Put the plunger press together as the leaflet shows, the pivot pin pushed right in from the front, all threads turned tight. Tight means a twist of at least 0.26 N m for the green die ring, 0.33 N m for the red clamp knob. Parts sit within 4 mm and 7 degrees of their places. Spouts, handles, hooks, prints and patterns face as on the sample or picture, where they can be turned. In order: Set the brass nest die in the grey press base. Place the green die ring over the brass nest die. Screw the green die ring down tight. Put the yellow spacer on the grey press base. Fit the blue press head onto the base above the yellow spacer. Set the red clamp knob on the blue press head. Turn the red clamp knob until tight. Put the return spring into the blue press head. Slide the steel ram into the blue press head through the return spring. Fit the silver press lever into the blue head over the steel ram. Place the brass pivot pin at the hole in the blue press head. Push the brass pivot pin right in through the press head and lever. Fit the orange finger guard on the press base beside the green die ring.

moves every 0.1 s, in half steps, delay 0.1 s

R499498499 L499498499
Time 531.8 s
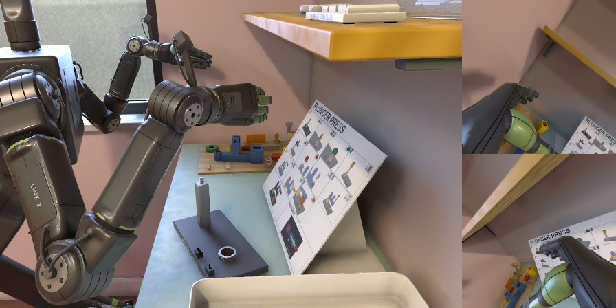C522 R500543434492529595599496509096t515488623i521606624m504606625r487607622l472604602e438591363 L469539563563530429425500434096t515512623i521394624m504394625r487393622l472396602e381591575

B499500497
B498499488
R497498500 L497498500 B496499476
B494498464
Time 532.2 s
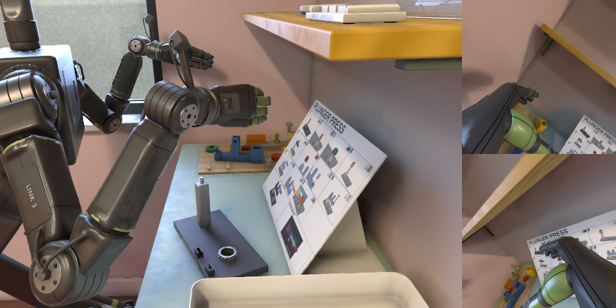C522 R499543431494529595600496507096t515488623i521606624m504606625r487607622l472604602e436591362 L471539561561530427424500436096t515512623i521394624m504394625r487393622l472396602e382591575

B492498453
B490498444
B489498436
B488497430
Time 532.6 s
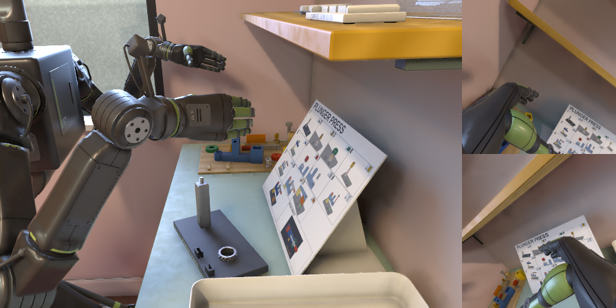C522 R489543412509529595600496492096t515488623i521606624m504606625r487607622l472604602e419591354 L481539544550530419415500448096t515512623i521394624m504394625r487393622l472396602e395591572

B487497426
B486497423
B487497422
B487497424
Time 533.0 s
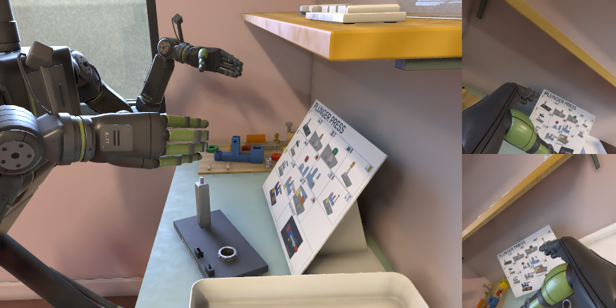C522 R470543385530529591595496470096t515488623i521606624m504606625r487607622l472604602e389591345 L492539516530530410405500468096t515512623i521394624m504394625r487393622l472396602e413591563

B487497427
B488497432
B490498439
B491498447
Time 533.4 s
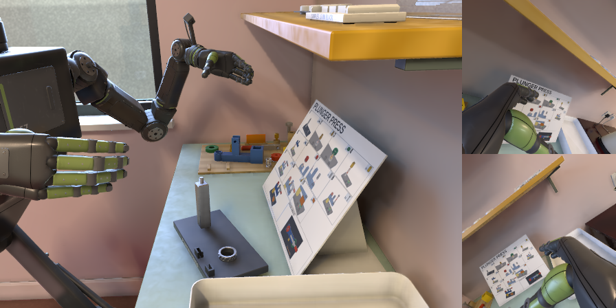C522 R446543365549529582586496450096t515488623i521606624m504606625r487607622l472604602e358591343 L496539488510530405401500490096t515512623i521394624m504394625r487393622l472396602e430591550

B492498457
B494498468
B497499479
hold
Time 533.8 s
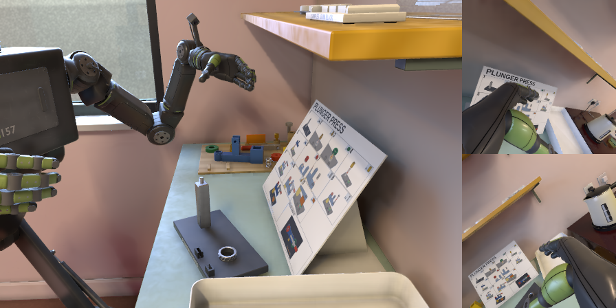C522 R432543356558529576580496440096t515488623i521606624m504606625r487607622l472604602e339591345 L496539472499530405400500502096t515512623i521394624m504394625r487393622l472396602e438591541

hold
hold
hold
hold
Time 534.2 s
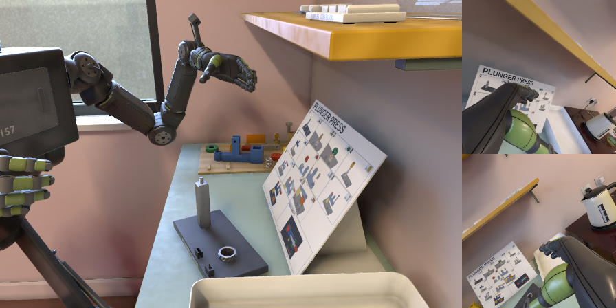C522 R431543356559529575579496439096t515488623i521606624m504606625r487607622l472604602e337591346 L496539471498530405400500502096t515512623i521394624m504394625r487393622l472396602e440591539

hold
hold
R499500501e497498508 L499500501e492498497
Re494494514 Le485494496
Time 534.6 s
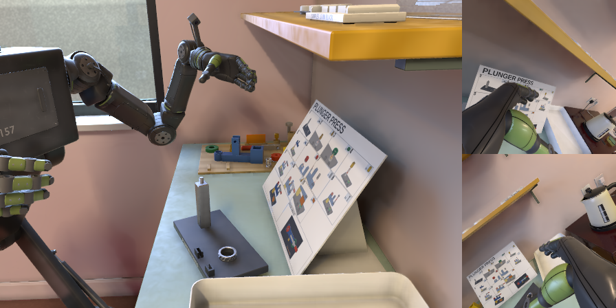C522 R431543356559529575579496439096t515488623i521606624m504606625r487607622l472604602e338591346 L496539471498530405400500502096t515512623i521394624m504394625r487393622l472396602e439591539

Re491490520 Le479492495
Re490488521 Le476490495
Re488484525 L500500500e473486495
R500500500e487482527 Le470486492
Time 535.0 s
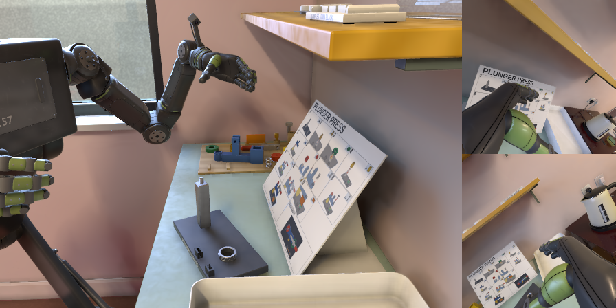C522 R431543356559529575579496439096t515488623i521606624m504606625r487607622l472604602e336589349 L496539472498530405400500502096t515512623i521394624m504394625r487393622l472396602e436589539

Re488480528 Le470484492
Re488480528 Le469482494
Re488480525 Le472482494
Re490482521 Le475484494
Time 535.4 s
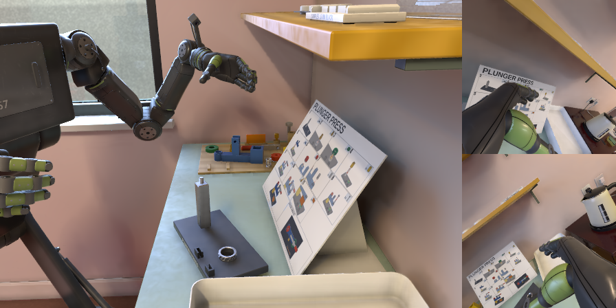C522 R431543356559529575579496439096t515488623i521606624m504606625r487607622l472604602e333585355 L496539471498530405400500502096t515512623i521394624m504394625r487393622l472396602e429585537

Re493484518 Le480484497
Re494486514 Le486486497
L497496500
hold
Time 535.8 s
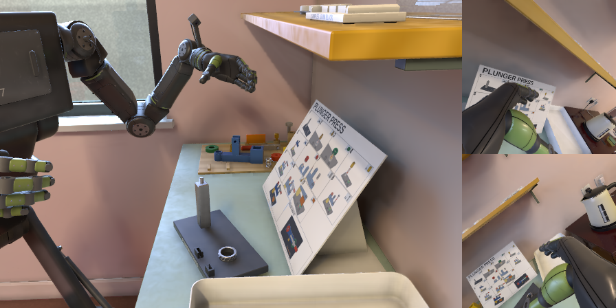C522 R431543356559529575579496439096t515488623i521606624m504606625r487607622l472604602e332581359 L496539471498530405400500502096t515512623i521394624m504394625r487393622l472396602e425582536

R499496501
L499496501
hold
hold
hold
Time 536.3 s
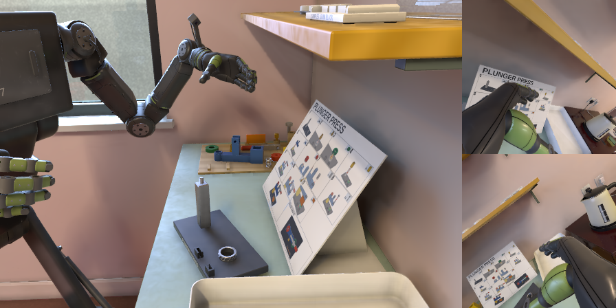C522 R431543356559529575579496439096t515488623i521606624m504606625r487607622l472604602e332581359 L496539471498530405400500502096t515512623i521394624m504394625r487393622l472396602e424582536

Li498500500m500513500r500505501
Li496500500m500539491r500528499l501515506
Li495500500m501556468r501560478l505546502
Lm502546454r502559452l507563478
Li498500500m502523460r504534447l506547454
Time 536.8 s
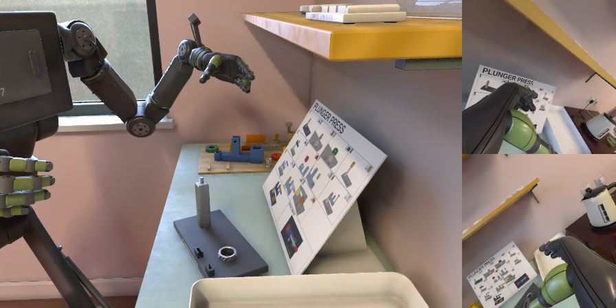C522 R431543356559529575579496439096t515488623i521606624m504606625r487607622l472604602e332581359 L496539471498530405400500502083t515512623i517394624m504434615r486426619l473415609e425582536

Lm501506479r502508466l504519457
Ll500500479
Ll500498494
R499494501501500501500 L500498506500498500500t500491501i500509501m500500499l500500497
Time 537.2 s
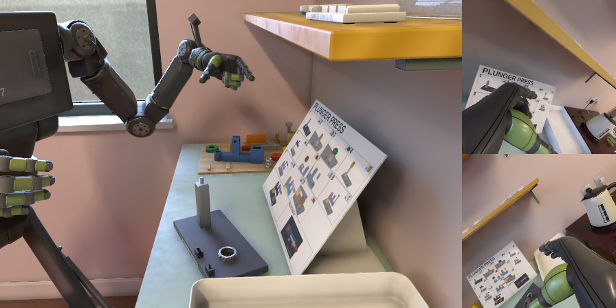C522 R431543356559529575579496439096t515488623i521606624m504606625r487607622l472604602e332581359 L496539471498530405400500502072t515512623i516395624m506456575r490460567l478461562e425582536

R499484504504498504500 L504496518503496503500t500488501i500511501l501500498
R498486513507496510500 L508496540507490504500t500486501i500514501
R501504530514492517500 L509500567510482507500t500488500i500513500
R502526540519488523500 L504506585513474510500t500487500i500513500
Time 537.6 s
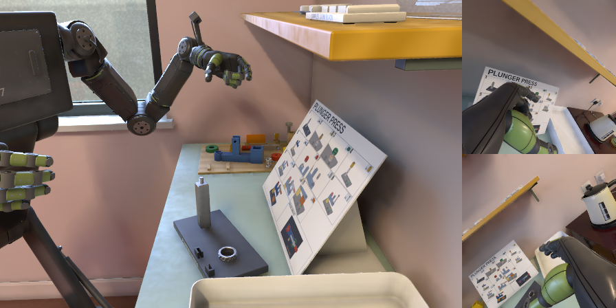C522 R431541357557529577580501440096t515488623i521606624m504606625r487607622l472604602e332579356 L498539476501533405400498498054t515501624i516406625m506456574r490460566l479461560e425581538

R502542537522486526500 L499512593514470512500t500487500i500512500
R502554528524488527500 L494520595515470510500t500488500i500512500
R501558524524488527500 L489526592515472510500t500490500i500505500
R501560521522488526500 L484530590515470513500t500498500i500505500
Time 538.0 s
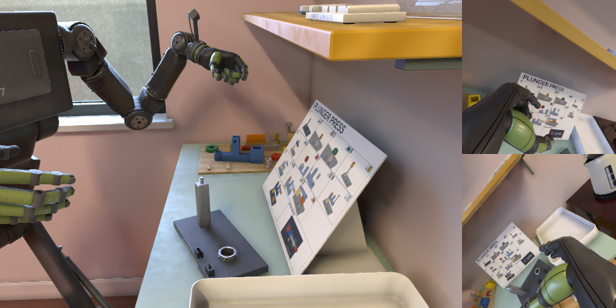C522 R432550365544525586583525450096t515488623i521606624m504606625r487607622l472604602e332578355 L499543495518543411403492477031t515485624i516422625m506456574r490460566l479461560e418578546

R501562518521486527500e508500506 L483534589515470513500t500498500
R503562517521486527500 L483536586515470513500
R503562514522488526500 L483540586515470513500t501488498i501512498m500500498r500500498l500500498
R503564511522488526500 L483544583515470513500t500497500i500503500m500501500r500500499l500500499
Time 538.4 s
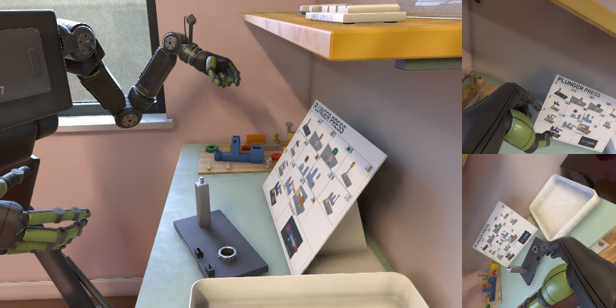C522 R432563370531517594580549465096t515488623i521606624m504606625r487607622l472604602e333578356 L496550515532555422412487455025t515481624i516427625m506456574r490460566l479461560e408578550

R503564511521488527500 L482544582517472512500t499500500i499498500m500500501r499500500l500501500
R503564511521488527500 L482548579517472512500t499504501r500500501l500500501
R501564510522488526500 L483552578515470513500
R500566508521488527500 L486556575515470513500t500501500
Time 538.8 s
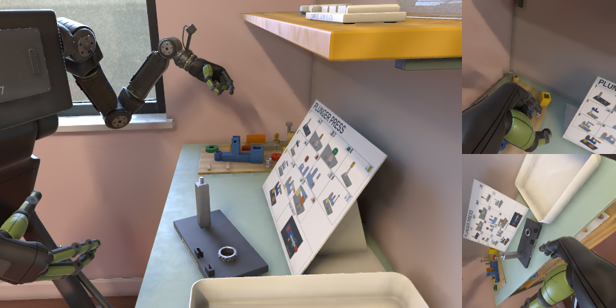C522 R432577372519506598570569482096t515488623i521606624m504606625r487607622l472604602e337579356 L493561534542566438425486435021t515478624i515428625m506457574r490460566l479461559e398579551

R501566507521486527500 L486560572517470512500
R501564504522488526500 L488564568517470512500
R501560504521488524500 L491568562514470512500
R500552503517490523500 L492572558514470512500
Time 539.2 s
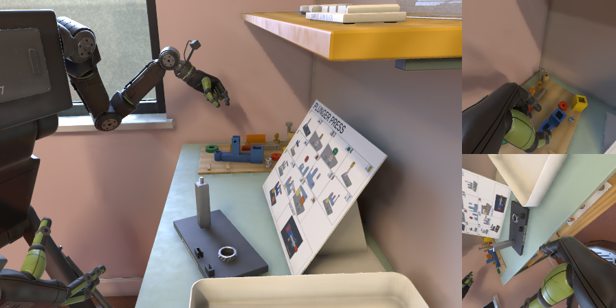C522 R432591374510492599556583501096t515488623i521606624m504606625r487607622l472604602e343579356 L490575551547577456443488419022t515479624i515427625m506456575r490460566l479461560e391580549

R500542503512492516500 L496578554517470512500
R499528501507496510500 L501580544517470512500
R499514501 L507580533517472512500e507516476
L508572523513476510500e513516476
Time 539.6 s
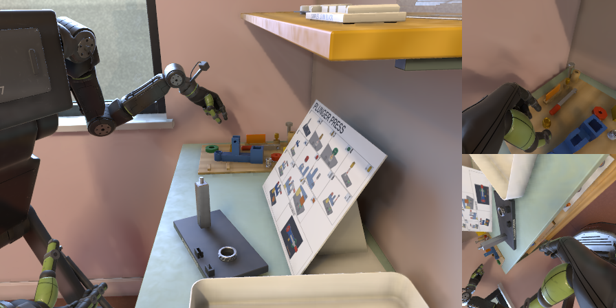C522 R432600375506482598544589513096t515488623i521606624m504606625r487607622l472604602e349580357 L489592563548585476463494407022t515479624i515427625m506456575r490460566l479461560e388584544

L508554511510482507500e514514480
L507534504506488503500
L503514500
hold
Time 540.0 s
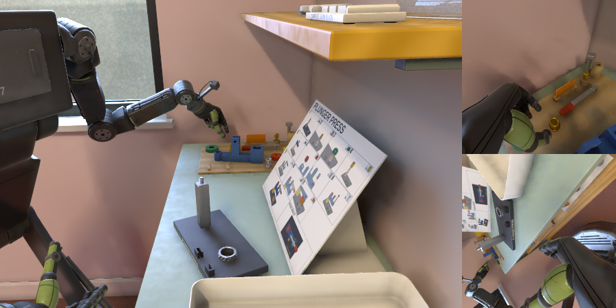C522 R432601375506483598544589513096t515488623i521606624m504606625r487607622l472604602e349580357 L491605567545588489477500403022t515479624i515427625m506456575r490460566l479461560e391586540

L499496499501500501500
hold
L500498500
hold
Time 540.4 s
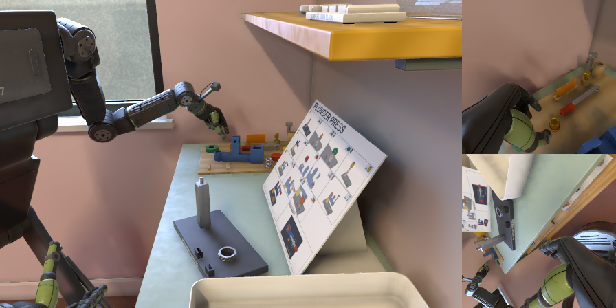C522 R432601375506483598544589513096t515488623i521606624m504606625r487607622l472604602e349580357 L491605567545589490478500403022t515479624i515427625m506456575r490460566l479461560e391587539

hold
R499496499
hold
hold
hold
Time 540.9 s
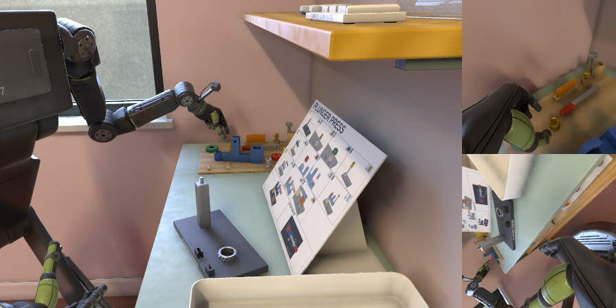C522 R432600375506483598544589513096t515488623i521606624m504606625r487607622l472604602e349580356 L491606567545589490478500403022t515479624i515427625m506456575r490460566l479461560e391587539

L504508501
L511520500499500499500
L520534497
L524542496499500499500
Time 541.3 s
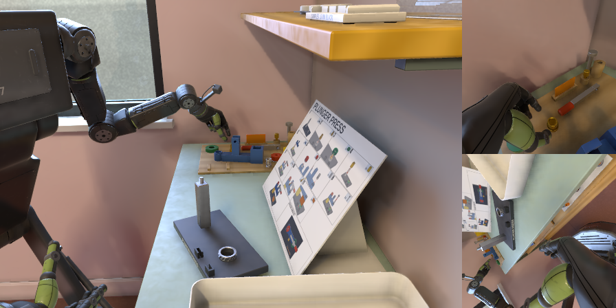C522 R432600375506483598544589513096t515488623i521606624m504606625r487607622l472604602e349580356 L493609567545589489478499403022t515479624i515427625m506456575r490460566l479461560e392587539

L520538497
L513524499
L504510499
hold
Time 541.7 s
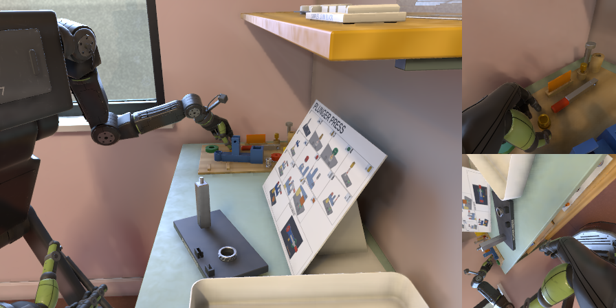C522 R432600375506483598544589513096t515488623i521606624m504606625r487607622l472604602e349580356 L497616567545588489478499403022t515479624i515427625m506456575r490460566l479461560e395588536

L499498499
Lt500495500i500504500
hold
Lt500495500i500504500
Lt500496500i500504500
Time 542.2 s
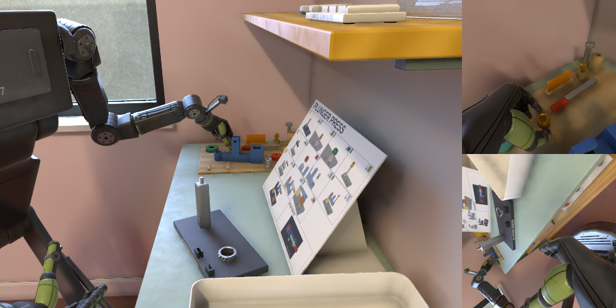C522 R432600375506483598544589513096t515488623i521606624m504606625r487607622l472604602e349580356 L497616566546588489478499403018t515476624i515430625m506456575r490460566l479461560e395588536

Lt500496500i500504500
Lt500496500i500504500
Lt500496500i500504500
Lt500496500i500504500
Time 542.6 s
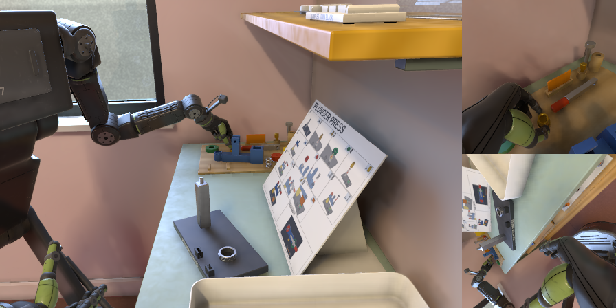C522 R432600375506483598544589513096t515488623i521606624m504606625r487607622l472604602e349580356 L497616566546588489478499403011t515471624i515434625m506456575r490460566l479461560e395588536

Lt500496500i500505500
Lt500498499i500503499
Lt501492497i501508497m500500497r500499498l500500498
Lt501486495i502513495r500500497
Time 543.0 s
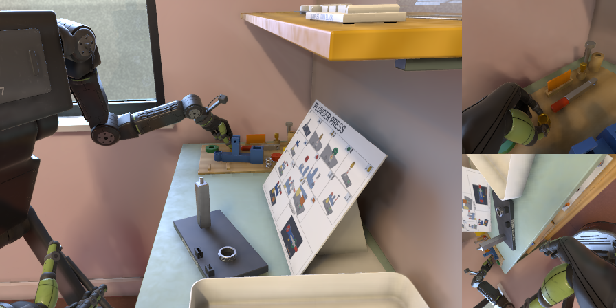C522 R432600375506483598544589513096t515488623i521606624m504606625r487607622l472604602e349580356 L497616566546588489478499403008t515469625i515436626m506456575r490460566l479461560e395588536

Lt501485495i502514495m500500497l501500497
Lt501488497i502511497m500500497r500500497
Lt500498500i500502500m500500497r500500497l501499497
Lt500497500i500502500m500500497r500500497
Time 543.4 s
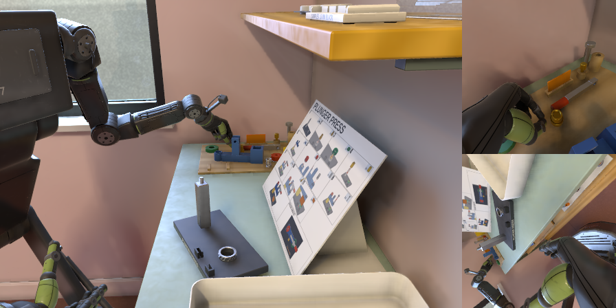C522 R432600375506483598544589513096t515488623i521606624m504606625r487607622l472604602e349580356 L497616566546588489478499403000t516458621i517447622m506456571r490460563l479461557e395588536

Lt499504503i499496503m500500504r500500504l500500504
Lt499503503m500500505l500501505
Lt500501502i500498502
Lt500496501i500503501
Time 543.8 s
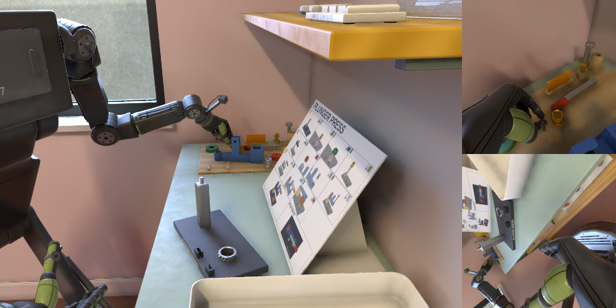C522 R432600375506483598544589513096t515488623i521606624m504606625r487607622l472604602e349580356 L497616566546588489478499403000t515461624i516443625m506456573r491460564l479461559e395588536

Lt500495500i500504500
L497496500500502500500t500511500i499491500
L496490501501506501500t500519499i499483499
L494484503503514503500
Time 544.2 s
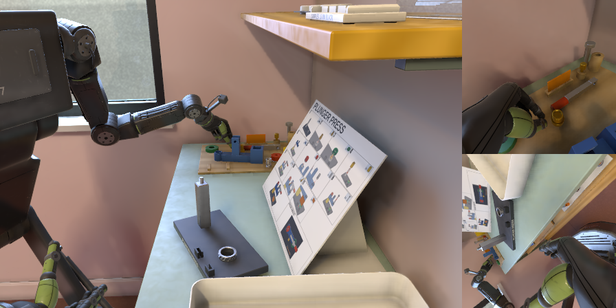C522 R432600375506483598544589513096t515488623i521606624m504606625r487607622l472604602e349580356 L497616566545588488477499403000t515460625i516444626m506456574r490460566l479461560e395588536

L494482503504524504500
L496480504506532506500t500504500
L499478504507534507500
L501476504507536507500
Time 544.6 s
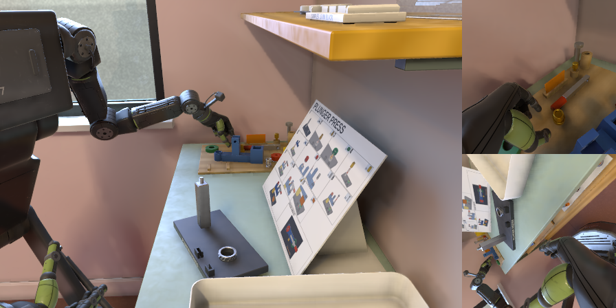C522 R432600375506483598544589513096t515488623i521606624m504606625r487607622l472604602e349580356 L496613567540590484461501408020t515477624i515428625m506456574r490460566l479461560e392585543

L503476503507536507500
L507476502507536507500
L510478502507536507500
L513480502507536507500
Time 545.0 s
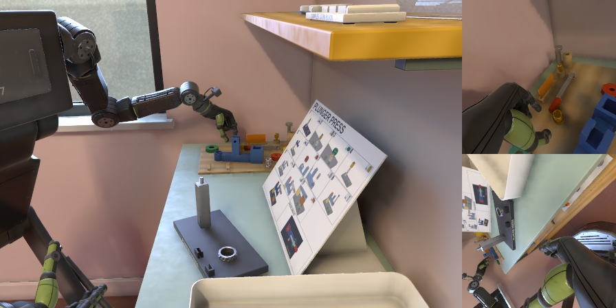C522 R432600375506483598544589513096t515488623i521606624m504606625r487607622l472604602e349580356 L497608567530593480438503422021t515478624i515428625m506456574r490460566l479461560e391577554

L517482500507536507500
L518484499507536507500
L518488499507536507500
L520492497507536507500
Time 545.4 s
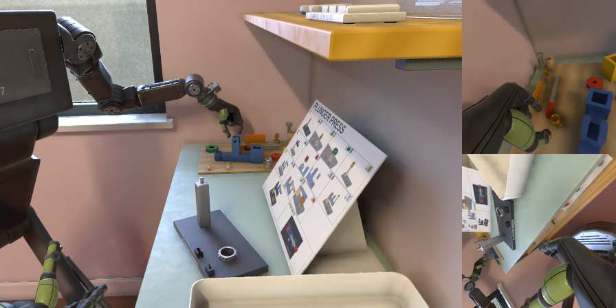C522 R432600375506483598544589513096t515488623i521606624m504606625r487607622l472604602e349580356 L500605567519596478419502442021t515478624i515428625m506456574r490460566l479461560e395568563

L520496497507536507500
L517500497506532506500e528464523
L510506496504522504500
L503506497503512503500
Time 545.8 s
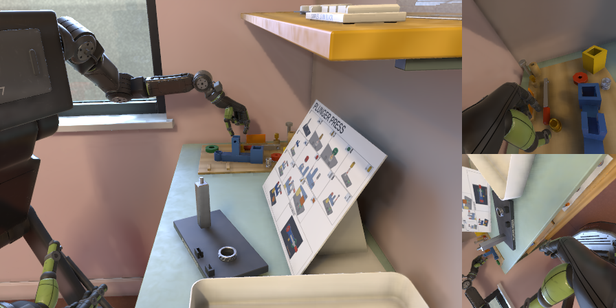C522 R432600375506483598544589513096t515488623i521606624m504606625r487607622l472604602e349580356 L504605567508597479406500465021t515478624i515428625m506456574r490460566l479461560e401560568

L500502497
hold
hold
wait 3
L497494497
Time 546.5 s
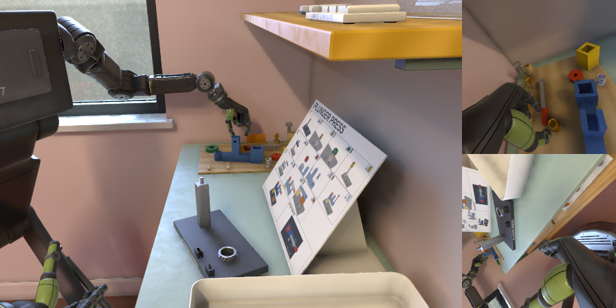C522 R432600375506483598544589513096t515488623i521606624m504606625r487607622l472604602e349580356 L505606567505598479405499470021t515478624i515428625m506456574r490460566l479461560e403559569

hold
hold
hold
L497508497
L499520496
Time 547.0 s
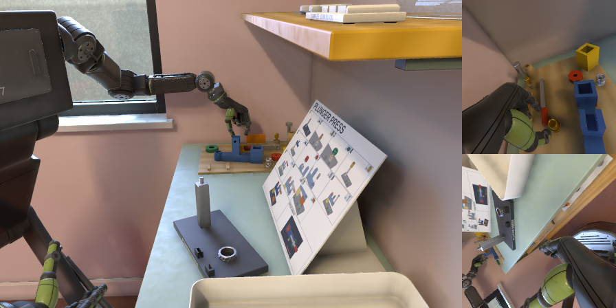C522 R432600375506483598544589513096t515488623i521606624m504606625r487607622l472604602e349580356 L505606566505598479405499470021t515478624i515428625m506456574r490460566l479461560e403559569

L500534492
L500544489500502500500
L500538492
L500524494
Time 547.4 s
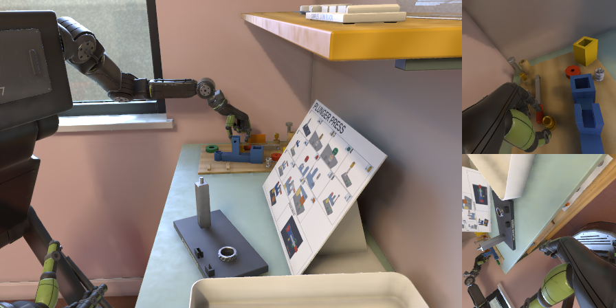C522 R432600375506483598544589513096t515488623i521606624m504606625r487607622l472604602e349580356 L505613565505598479404499471021t515478624i515428625m506456574r490460566l479461560e403561567

hold
L499500499
hold
Lt500494500i500504500
hold
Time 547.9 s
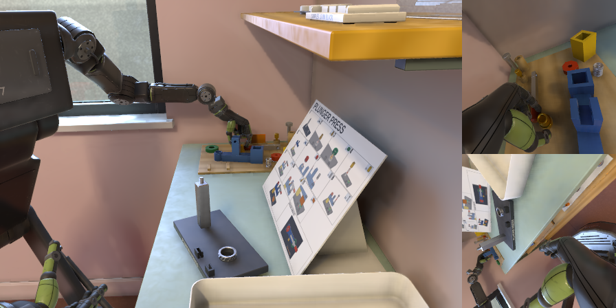C522 R432600375506483598544589513096t515488623i521606624m504606625r487607622l472604602e349580356 L505616565505598479404499471021t515478624i515428625m506456574r490460566l479461560e403563566

Li500504500
Lt500495500i500504500
Li500504500
Lt500496500i500504500
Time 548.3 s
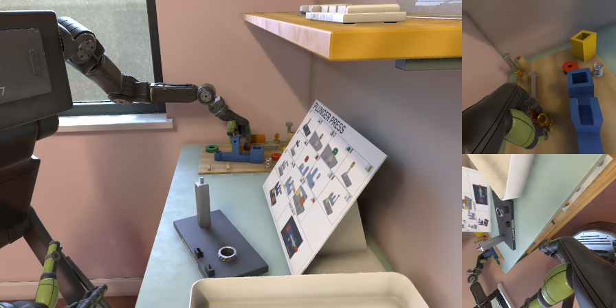C522 R432600375506483598544589513096t515488623i521606624m504606625r487607622l472604602e349580356 L505616565505598479404499471013t515472624i515432625m506456574r490460566l479461560e403563566

Lt500496500i500504500
Lt500496500i500504500
Lt500498499i500501499
Lt501494498i501505498m500500499r500500499l500500499
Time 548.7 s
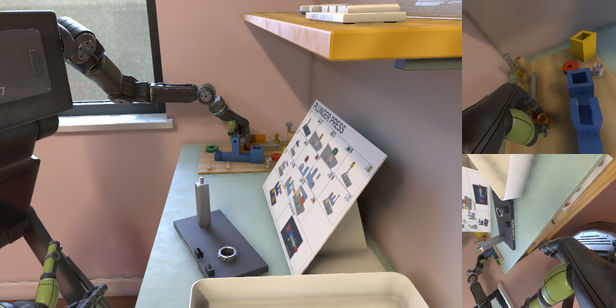C522 R432600375506483598544589513096t515488623i521606624m504606625r487607622l472604602e349580356 L505616565505598479404499471008t515469625i515436626m506456574r490460566l479461560e403563566

Lt501490497i501510497m500500497r500500497l500500497
Lt501490497i501511497l501500497
Lt501490497m500500497r500500497
Lm500500497r500500497l501499497
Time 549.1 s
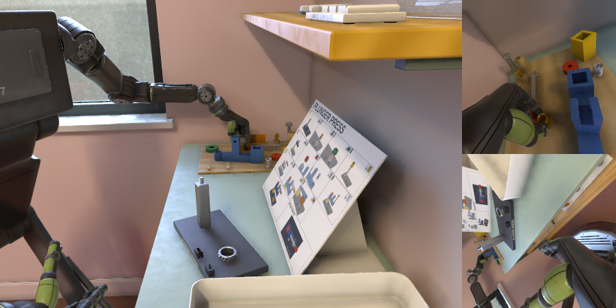C522 R432600375506483598544589513096t515488623i521606624m504606625r487607622l472604602e349580356 L505616565505598479404499471006t515468624i515437625m506456571r491460563l479461557e403563566

Lm500500497
Lm500500497r500500497
Lm500500497r499500497l500500498
L499488496
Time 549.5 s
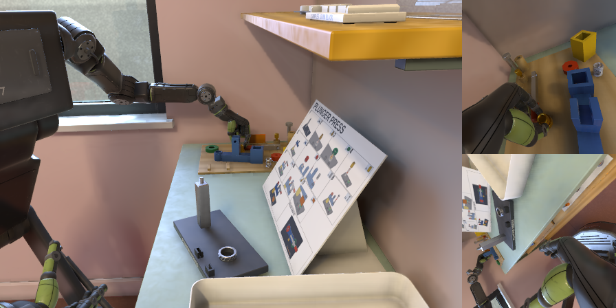C522 R432600375506483598544589513096t515488623i521606624m504606625r487607622l472604602e349580356 L505616565505598479404499471006t515468624i515437625m507456568r491460560l479460554e403563566

L500472494m500500497r500499498l500500498
L503448489
L507428479m500500497r500499499l500499498
L509414466500502500500
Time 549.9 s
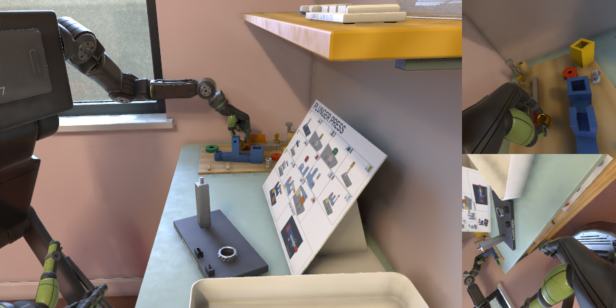C522 R432600375506483598544589513096t515488623i521606624m504606625r487607622l472604602e349580356 L506609563505598479404499471006t515467624i515437625m507456564r491459558l479460552e403561567

L508410456m500499499r499499499
L508410445500502500500
L508416434500502500500e530470510
L507426424500502500500r500498499l500499500e534468509
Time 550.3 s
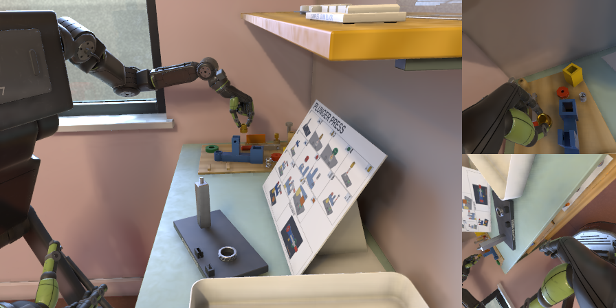C522 R432600375506483598544589513096t515488623i521606624m504606625r487607622l472604602e349580356 L508591553505598479404499472007t515467624i515437625m507455563r490458557l478459551e407557570

L506436417500504500500e540470506
L501446410e542470503
L499454404
L500464400499502499500
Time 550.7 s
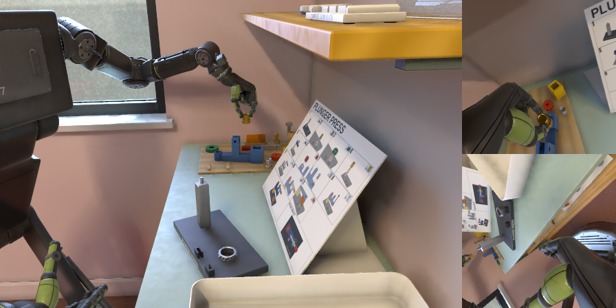C522 R432600375506483598544589513096t515488623i521606624m504606625r487607622l472604602e349580356 L509578534505598480404499474007t515467624i515437625m507455563r490457556l478458551e415550571

L500472397499504499500
L496480401
L494486414499502501500
L494492422
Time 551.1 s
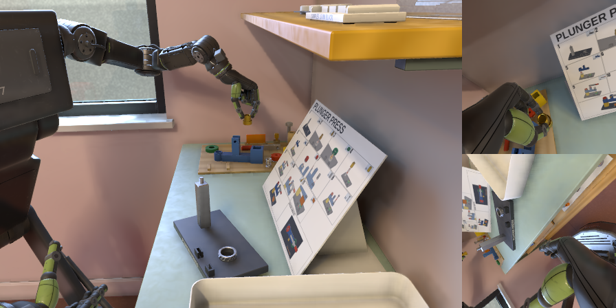C522 R432600375506483598544589513096t515488623i521606624m504606625r487607622l472604602e349580356 L509574513504598480403499475007t515467624i515437625m507455563r490457556l478458551e427540570

L494496416e549546453
L492502402499504499500
L490504392
L490506392
